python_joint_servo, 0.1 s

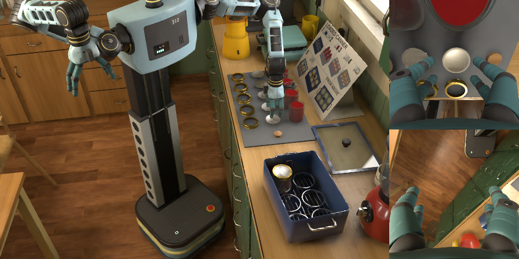R joints 40 134 -13 119 -44 101 102, 255 -387 1414, 0 0 -100, 0 100 0, 112, tips 19 -66 131, 19 66 131, -19 66 131, -19 -66 131. L joints 61 71 -92 110 -110 66 7, 383 323 983, 1 -1 -100, 81 -59 1, 61, tips 19 39 131, 19 -39 131, -19 -39 131, -19 38 131. Torso joints 905. Base. Camera 1294 -764 2081, -62 44 -65, 63 77 -8
right.servo_j([0.705, 2.338, -0.228, 2.071, -0.765, 1.765, 1.783])
right.gripper.move(0.112)
right.move_thumb(0.019, -0.066, 0.131)
right.move_index(0.019, 0.066, 0.131)
right.move_middle(-0.019, 0.066, 0.131)
right.move_ring(-0.019, -0.066, 0.131)
left.servo_j([1.058, 1.244, -1.601, 1.922, -1.927, 1.150, 0.123])
left.gripper.move(0.061)
left.move_thumb(0.019, 0.039, 0.131)
left.move_index(0.019, -0.039, 0.131)
left.move_middle(-0.019, -0.039, 0.131)
left.move_ring(-0.019, 0.038, 0.131)
torso.move(0.905)
base.move(0.000, 0.000, 0.000)

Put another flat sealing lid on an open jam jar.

right.servo_j([0.695, 2.332, -0.231, 2.062, -0.772, 1.763, 1.778])
left.servo_j([1.060, 1.233, -1.601, 1.915, -1.926, 1.157, 0.126])
left.move_middle(-0.019, -0.038, 0.131)
base.move(-0.003, 0.002, 0.000)
